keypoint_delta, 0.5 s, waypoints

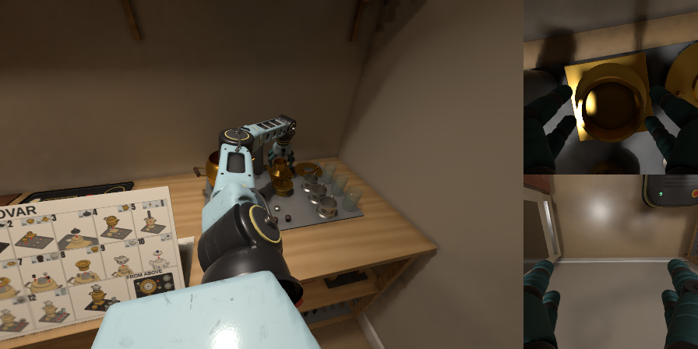R 373 252 -498, 0 100 0, -21 0 98, 112, tips 19 -66 131, 19 66 131, -19 66 131, -19 -66 131. L 91 459 736, -1 96 28, 100 0 3, 77, tips 18 47 131, 19 -47 131, -19 -46 131, -19 46 131. Base. Head 78 36. Camera 1337, 0 59 81, 100 0 0

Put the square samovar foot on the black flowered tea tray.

R500500500 L500500500463500499537500501t500484499i500517499m500519499r500482499 B500500500
